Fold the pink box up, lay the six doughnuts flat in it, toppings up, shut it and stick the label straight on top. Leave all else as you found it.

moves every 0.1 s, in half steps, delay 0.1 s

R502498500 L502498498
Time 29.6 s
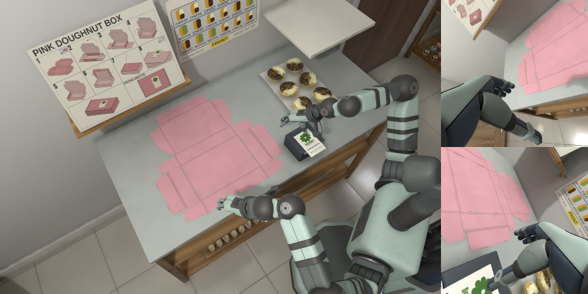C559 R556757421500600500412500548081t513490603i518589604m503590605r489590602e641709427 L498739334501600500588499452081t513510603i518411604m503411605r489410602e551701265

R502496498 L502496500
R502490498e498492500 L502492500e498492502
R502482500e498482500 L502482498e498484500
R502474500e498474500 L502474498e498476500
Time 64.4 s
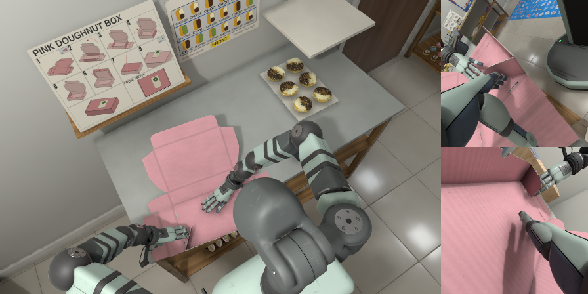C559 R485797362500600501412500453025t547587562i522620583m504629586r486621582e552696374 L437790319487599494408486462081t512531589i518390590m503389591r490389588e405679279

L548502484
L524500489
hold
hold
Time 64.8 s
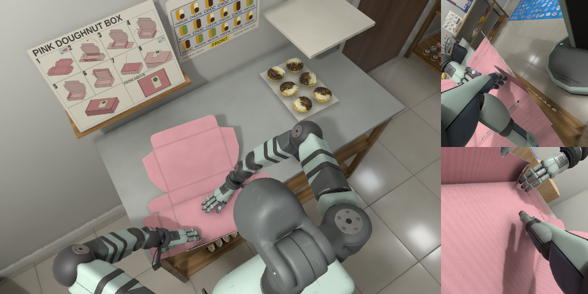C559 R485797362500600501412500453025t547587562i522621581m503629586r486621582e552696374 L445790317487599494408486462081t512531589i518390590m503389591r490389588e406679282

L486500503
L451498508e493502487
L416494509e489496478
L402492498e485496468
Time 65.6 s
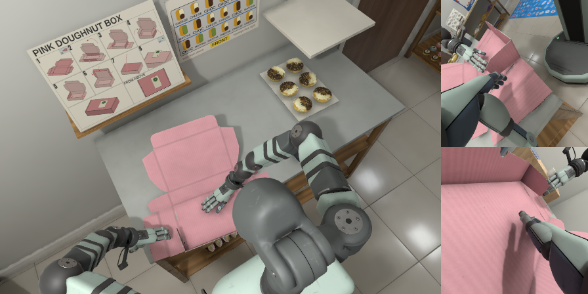C559 R485797362500600501412500453025t547587562i522621581m503629586r486621582e552696374 L415787317488599495409487461081t512531589i518390590m503389591r490389588e403677274

L418486539500492502500e506518519
L427496560498492502500
L436502575500492500500
Rm506479516 L446506577500492500500
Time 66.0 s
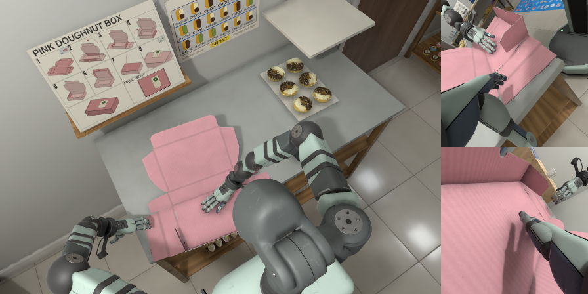C559 R485797362499600501412500453025t547587562i522621581m504628586r486621582e552696374 L398784328488599494411486456081t512531589i518390590m503389591r490389588e404681277

L454506573500490502500
R517520494 L470506561500490502500
Rm505480517 L487508548500492502500
L496510540502492502500
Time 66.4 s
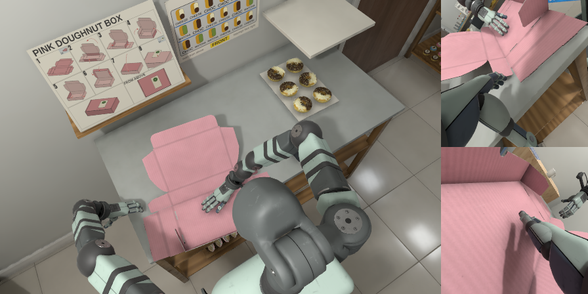C559 R485797362500600501412500453025t547587562i522621581m504628586r486621582e552696374 L390786343489599492414487450081t512531589i518390590m503389591r490389588e411696288

L505512536502494502500
Rm505479517 L532522526
L556526513
L555512491500502502500
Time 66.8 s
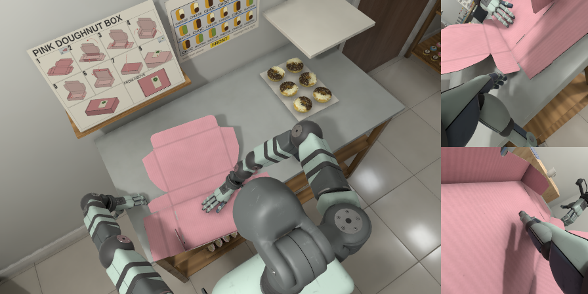C559 R485798362500600501412500453025t547587562i522621581m504629585r486621582e552696374 L394791350489599493416487447081t512531589i518390590m503389591r490389588e419707294

L551500471500506500500
Rm504479517 L547480460500510500500e472428483
L548460457500516500500e481414488
Re479502496 L556452464500516500500e490422490
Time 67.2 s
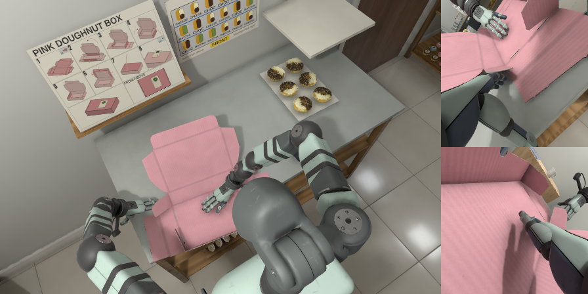C559 R485797362500600501412500453025t547587562i522621581m504629586r486621582e552696374 L405789344487599493413486452081t512531589i518390590m503389591r490389588e412692290

L570460481500512498500
L578474500500508498500
Rm505479516 L581488518
L574504532
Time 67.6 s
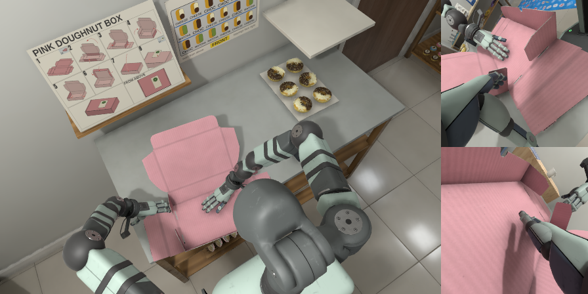C559 R485797362500600501412500453025t547587562i522621581m503629586r486621582e552696374 L420782341487599495410486459081t512531589i518390590m503389591r490389588e411678289

L560520541
L544528544
L527530541
L514522528
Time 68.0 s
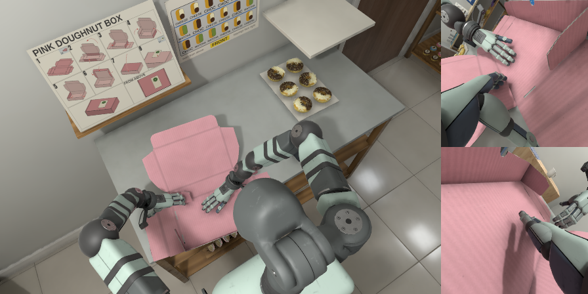C559 R485797362500600501412500453025t547587562i522621581m504629585r486621582e552696374 L431786350488599494410486459081t512531589i518390590m503389591r490389588e417681297

Rm505478517 L506510509
hold
hold
Rm505478518
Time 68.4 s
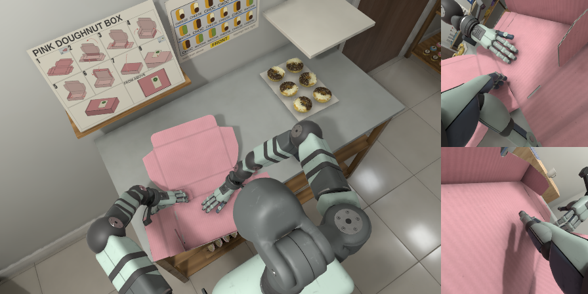C559 R485797362500600501412500453025t547587562i522621581m503628586r486621582e552696374 L433788353488599495410487459081t512531589i518390590m503389591r490389588e420685299

Rm505479517
Rm505478518
Rm505479518
hold
L498498498
hold
Rm505478518
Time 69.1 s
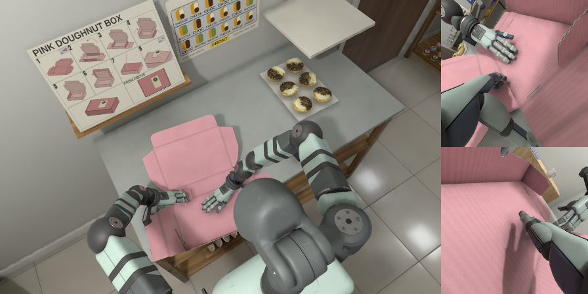C559 R485797362500600501412500453025t547587562i522621581m504629585r486621582e552696374 L432788353488599495410487459081t512531589i518390590m503389591r490389588e419685299

hold
Rm505478517
L494494493t500498502i500502502m500502502r500503502
L473474471t500495505i500506505m500506505r500506505
L451456449t500491507i500509507m500509507r500509507
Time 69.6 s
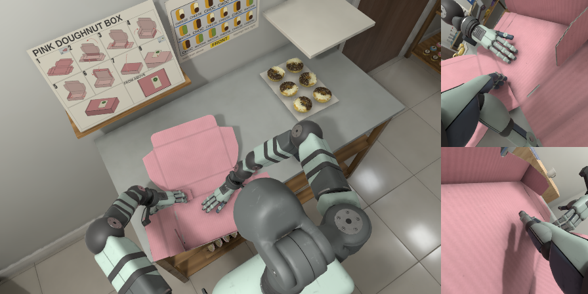C559 R485797362500600501412500453025t547587562i522621581m504629585r486621582e552696374 L430786350488599495410486459081t512529591i518392592m503392593r490392590e417682297

L433458444t500490507i500510507m500511507r500510508
L435464450498500500500t500492505i500511507m500511507r500511507
L469446457498500502500t500495504i500511507m500511507r500511507e480452461
R517514494 L505424464497500505500t500495502i500511506m500511505r500511505
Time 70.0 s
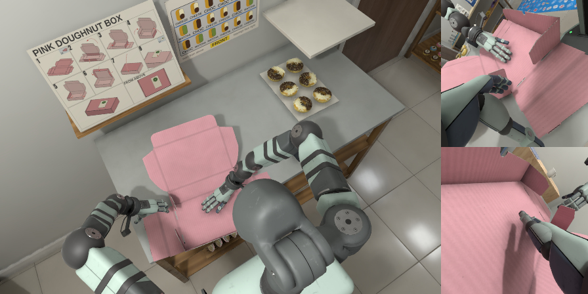C559 R485797362500600501412500453025t547587562i522621581m504628586r486621582e552696374 L418775339487599494410486459081t513519599i518405601m503405602r490405599e411671288

R517488494e494484501 L531422473t500495503i500511505m500511503r500511503
R523462493e503464505 L552438483498500502500t500494503i500511502m500511501r500511501
R540448488504504489500e528452508 L576466501498500502500t500493503i500509501m500511500r500511500
R559446480504510491500m502495503 L593490515t500493503i500504500m500505500r500504500
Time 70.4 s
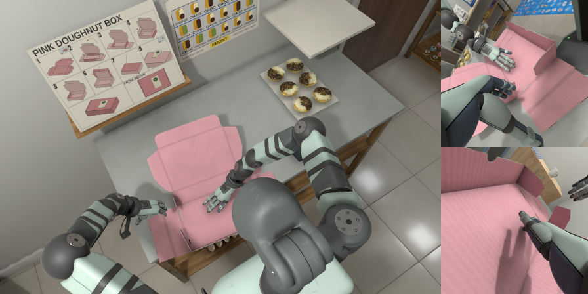C559 R488792361504600502412504453016t547587562i522621581m508611600r486621582e554692375 L425763336485599494410483459081t512514602i518418606m503418605r490417602e412660283

R576448472503514495500m497515489 L603500522t500492502i500504500m500505500r500504500
R585452468502518498500m495519485 L605502523500498500500t500490501i500504500r500503500
R591454465500518498500m496515487 L603504522t500493501
R588456463500518498500m498507493 L596506519t500495500
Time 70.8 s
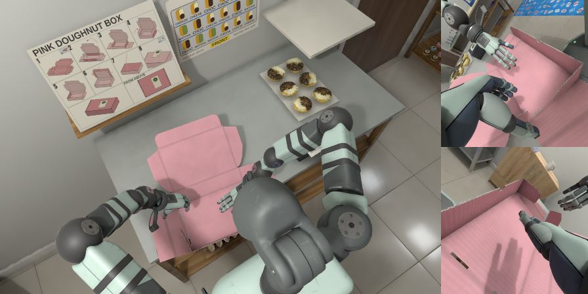C559 R505781355507600503407508464023t547587562i522621581m505624590r486621582e570682375 L448763340484598492411482459066t513502605i518424606m504424605r490423602e418657290

R588464459500516498500 L579522514t500496500
R587472455500510498500 L555542509t500490501i500505500m500503500
R586484451500506498500e604510452 L528566506t500500499i500501500m499500500e507560533
R585494448 L508584500t500498500i500501500m500501500
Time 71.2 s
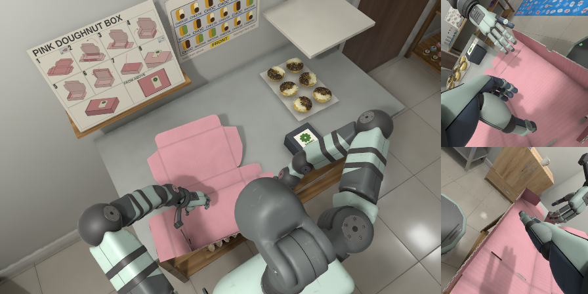C559 R527773345508600502404508474025t547587562i522621581m504629586r486621582e599679365 L463772344484598492411482459056t513495605i518427606m503426605r490424602e425665301

R585500446 L500590498t500502500i500498500m500499500
R583502448 L497582496t500501500i500498500
R578510451502498498500 L499564496m500499500
R567522459502496498500 L499542496
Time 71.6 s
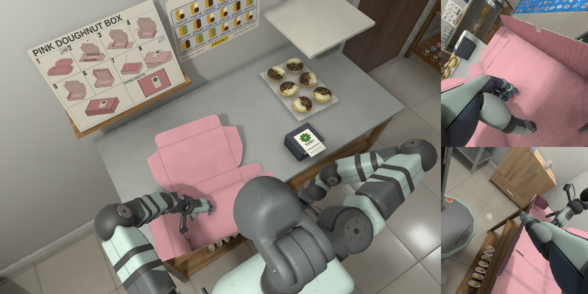C559 R543774335508600502404509474025t547587562i522621581m504629586r486621582e619686349 L463788344485598492411483459059t513497605i518425606m503425605r490424602e426677305

R549540480501494496500 L497522496
R529558500500494492500
R517558513500494492500
R509532512 Li500497500
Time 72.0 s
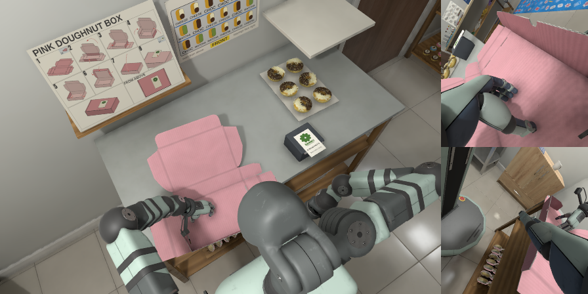C559 R553784332512599504406513470025t547587562i522621581m504629586r486621582e627694337 L464791344486599494410485458059t512497605i518426605m503425605r490424602e427682305

hold
Lm500498501
R499498496 L495512495i499496500
Li499496500
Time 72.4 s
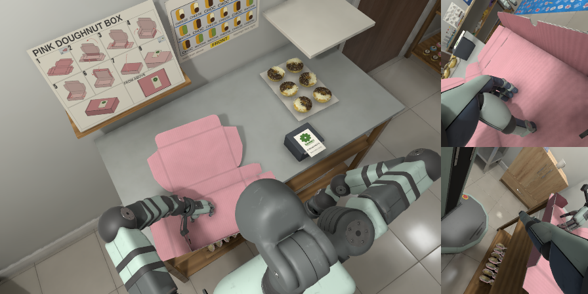C559 R554786333513599504406513469025t547587562i522621581m504629586r486621582e622690344 L464791344486599494410485459059t512497605i518426605m503425605r490424602e426681305

hold
Li498495500
hold
R495500503502498498500 L489510494497496505500i498494500
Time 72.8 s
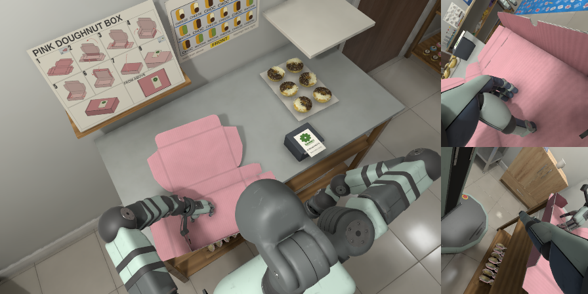C559 R554786333513599504406513469025t547587562i522621581m504629586r486621582e622689345 L464791344487599494410485459059t512497605i518426606m503425605r490424602e426682305

R488500509502496498500 L480508492497494505500i498494499m500498500
R475500517500492500500 L467508488499490504500i498495499
R465498526500488500500 L454508485499486504500
R459498529500486500500 L447508480497484505500i499500500m499504501
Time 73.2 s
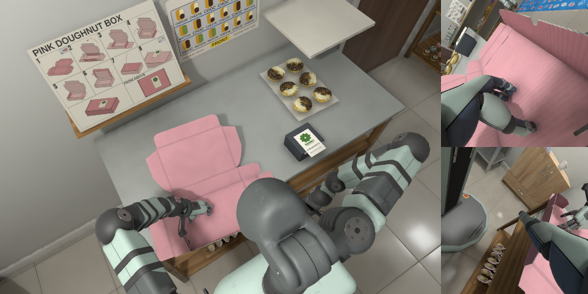C559 R549787337513599505408514463025t547587562i522621581m504629586r486621582e610684358 L459791343487599493413485453065t512497605i517420605m504419604r490424602e423681303

R455498530500486500500 L446508478497484505500i500501500m499505502
R464498522500488500500 L455508481497486505500i500502500m499506502
R475500515500492500500r499500500 L466508485497490505500i501503500m499508502
R486500509 L477508486i501503500m499509501
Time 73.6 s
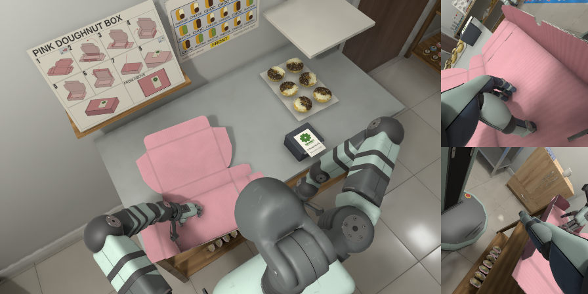C559 R542786342513599506411514456025t547587562i522621581m504629586r486621582e600682365 L452791341488599492417485446065t513497605i516421605m503419605r490424602e419680299

L486508491m499510501
Lm500509501
hold
hold
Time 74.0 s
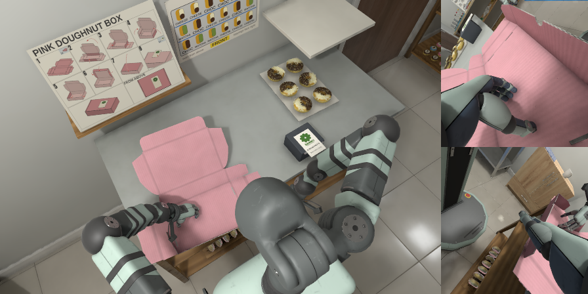C559 R541787343513599506412514455025t547587562i522621581m504629586r485621582e598681366 L450791341487599492418485445060t513497605i517424605m503425605r490424602e418680298

Li500500501
hold
Lm501503501
Rt506497501i500499501 Li500501500m501500500
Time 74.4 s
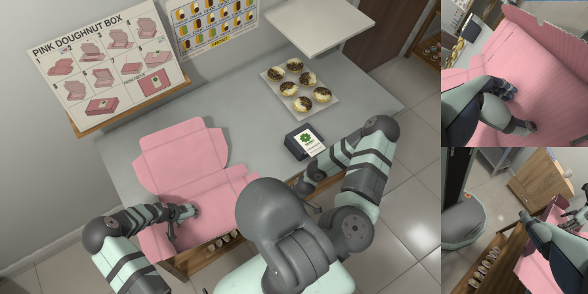C559 R541786343513599506412514455025t547587562i522621581m504629586r485621582e598681366 L450791340487599492418484445059t513497605i517424605m503429606r490424602e418680298

Rt522477511i498496504m500497503r500499501
Rt522448525i497493507m499491505r502496503 Lm500498500
Rt499422532i496492507m499486504r503494504 Lm500497500
Rt461413522i497493505m500489502r503494503 Lm500496500
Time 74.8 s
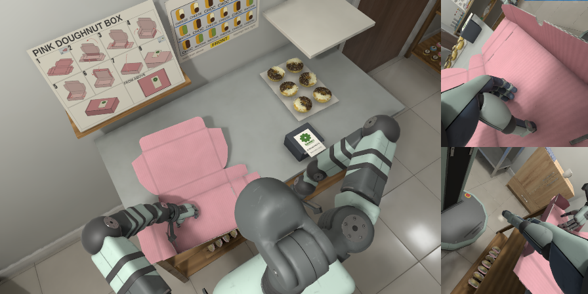C559 R541786343513599506412514455052t569554580i520615586m503622590r487619585e598681366 L450791340487599491418484445059t513497605i517423605m504429606r490424602e418680298

Rt445431504m500494499 Lm500495500
Rt458460493m500496500r501497501 Li501503501
Rt479481490r501497501 Lm500495500
Rt496492493 L496508493
